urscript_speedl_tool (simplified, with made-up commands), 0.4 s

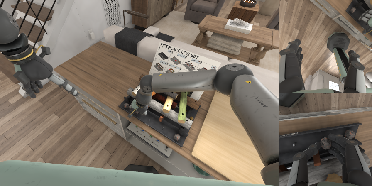R -9 677 375, -13 97 22, -80 -23 55, 27, tips 0 -21 145, 23 17 146, 0 23 147, -23 15 146. L -314 351 274, 0 100 0, 100 0 -8, 126, tips 0 76 145, 23 -74 147, 0 -74 147, -23 -74 147. Base. Camera 732, 0 80 60, 100 0 0

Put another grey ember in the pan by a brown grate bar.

right: speedl(in_tool([0.005, -0.010, 0.036, 0.00, 0.01, -0.02]), a=5)
right: rq_move(230)
right: set_thumb([0.000, 0.000, 0.000])
right: set_index([0.000, 0.000, 0.000])
right: set_middle([0.000, 0.000, 0.000])
right: set_ring([0.000, 0.000, 0.000])
left: speedl(in_tool([0.000, 0.000, 0.000, 0.00, 0.00, 0.00]), a=5)
left: rq_move(0)
left: set_thumb([0.000, 0.000, 0.000])
left: set_index([0.000, 0.000, 0.000])
left: set_middle([0.000, 0.000, 0.000])
left: set_ring([0.000, 0.000, 0.000])
set_base([0.000, 0.000, 0.000])
